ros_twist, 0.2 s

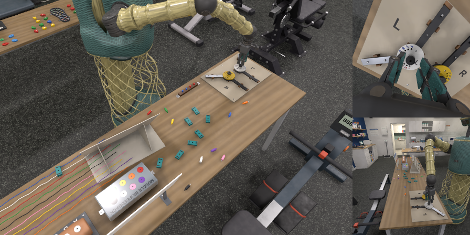R 821 124 97, 0 0 -100, -24 -97 0, 38. Base. Camera 772 -1347 1232, -18 59 -79, 96 29 0

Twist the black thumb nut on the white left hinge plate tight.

twist: {linear: {x: -0.002, y: 0.006, z: -0.033}, angular: {x: 0.00, y: 0.00, z: 0.00}}
gripper: {position: 0.038}
cmd_vel: {linear: {x: 0.000, y: 0.000}, angular: {z: 0.00}}
